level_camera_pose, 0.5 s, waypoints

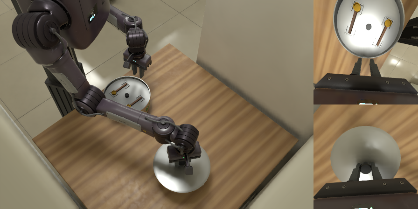R 94 1058 437, 0 100 0, -98 0 -18, 31. L -82 1038 849, -1 100 0, -87 -1 49, 24. Base. Camera 2016, 0 84 55, 100 0 0
R524764359500600500402500482031 L480759462499600500413499549024 B500500500

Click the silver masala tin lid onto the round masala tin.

R509761386500600500410500456000 L499760474500600500402500522024
